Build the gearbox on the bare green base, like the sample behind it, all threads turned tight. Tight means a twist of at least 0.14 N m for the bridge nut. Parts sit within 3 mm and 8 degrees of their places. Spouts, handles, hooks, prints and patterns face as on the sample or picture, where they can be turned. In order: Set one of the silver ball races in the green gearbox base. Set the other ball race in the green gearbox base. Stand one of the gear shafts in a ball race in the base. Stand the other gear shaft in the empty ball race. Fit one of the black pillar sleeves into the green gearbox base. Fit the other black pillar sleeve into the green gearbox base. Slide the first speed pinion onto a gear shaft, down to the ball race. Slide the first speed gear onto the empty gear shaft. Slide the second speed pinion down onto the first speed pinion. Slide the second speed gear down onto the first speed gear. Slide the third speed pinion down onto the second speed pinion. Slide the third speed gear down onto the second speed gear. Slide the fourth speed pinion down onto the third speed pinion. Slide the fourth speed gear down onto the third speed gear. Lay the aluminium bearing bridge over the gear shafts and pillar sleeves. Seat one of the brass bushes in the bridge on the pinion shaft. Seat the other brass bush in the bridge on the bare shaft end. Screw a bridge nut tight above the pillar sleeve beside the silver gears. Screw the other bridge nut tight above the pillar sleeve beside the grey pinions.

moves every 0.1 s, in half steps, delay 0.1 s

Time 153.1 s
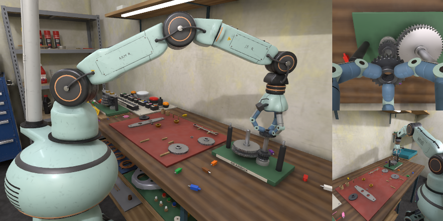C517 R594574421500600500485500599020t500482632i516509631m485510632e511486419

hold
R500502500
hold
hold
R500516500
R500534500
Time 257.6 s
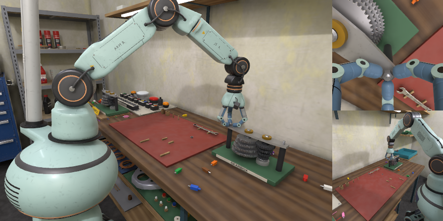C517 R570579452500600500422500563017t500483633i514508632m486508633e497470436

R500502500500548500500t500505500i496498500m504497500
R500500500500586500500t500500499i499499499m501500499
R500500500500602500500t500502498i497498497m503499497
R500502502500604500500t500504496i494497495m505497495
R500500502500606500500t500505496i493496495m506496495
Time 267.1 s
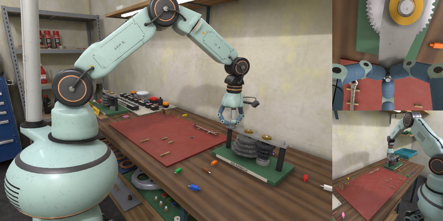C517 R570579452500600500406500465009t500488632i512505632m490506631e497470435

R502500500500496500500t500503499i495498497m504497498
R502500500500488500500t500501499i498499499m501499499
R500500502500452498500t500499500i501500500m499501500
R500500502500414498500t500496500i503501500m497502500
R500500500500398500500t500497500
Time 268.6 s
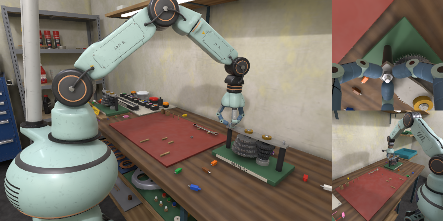C517 R570579452500600500595500468017t500483633i514508632m486508633e497470435

R500500500498394500500
R500500500500394500500
R500500500500394500500
R500500500500394500500
R500500500500396500500
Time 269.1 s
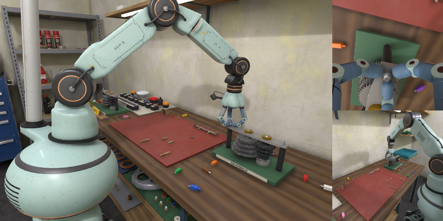C517 R570579452500600500584500555017t500483633i514508632m486508633e497470435

R500500500500394500500
R500500500498394500500
R500500500498394500500
R500500500500394500500
R500500500500394500500
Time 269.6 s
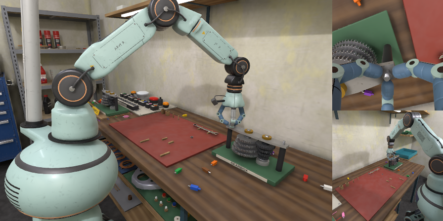C517 R570579452500600500489500599017t500483633i514508632m486508633e497470436

R500500500500394500500
R500500500500394500500
R500500500500402500500
R500500500500440500500
R500500500500478500500
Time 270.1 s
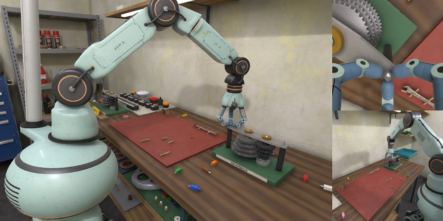C517 R570579452500600500423500563017t500483633i514508632m486508633e497470435

hold
hold
R500500500500502500500t500505500i496498500m505497500
R500500500500504500500
R500500500500506500500t500505500i496498500
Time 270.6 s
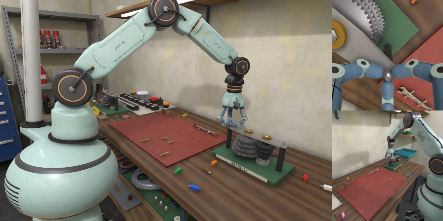C517 R570579452500600500423500564011t500486633i513507633m489507633e497470435

R500502500500512500500t500499500i500501500m505497500
R500502500500548500500t500505496i492496494m508496494
R500502500500586500500t500516487i479488480m520488480
R500502500500602500500t500525478i470483466m528484465
R500500500500606500500t500526476i470482463m530483461
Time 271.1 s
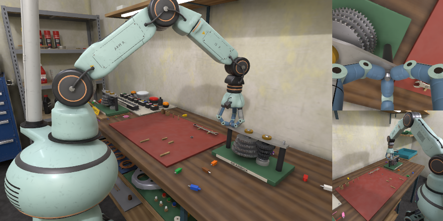C517 R570579452500600500478500598007t500488632i510507631m490505632e497470435

R500500500500608500500
R498500500500606500500i471481463
R498500500500608500500
R499500502500608500500
R499500502502608500500
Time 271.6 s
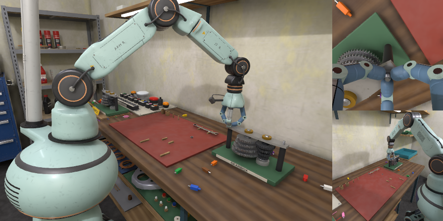C517 R570579451500600499564501577007t500488632i510507632m490505632e497470436

R499500502502608500500
R499500502500606500500
R499500502500608500500
R499500504502608500500
R499500504502606500500
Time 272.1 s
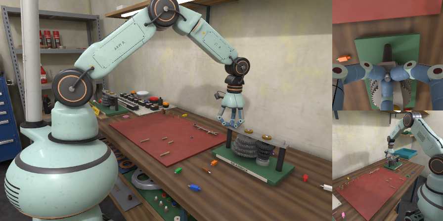C517 R570579451500600500597500477007t500488632i510508632m490505632e497470435

R501500504500608500500
R501500504500606500500
R501500504502608500500i472480463m531484460
R501500504502608500500
R501500504500608500500
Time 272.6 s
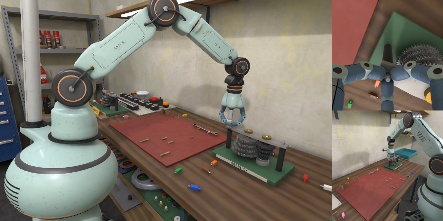C517 R569579451500600500541501409007t500489632i510508632m490505632e497470435

R503500503500608498500
R503500503500608498500
R503500503500600500500
R502500501500564500500
hold
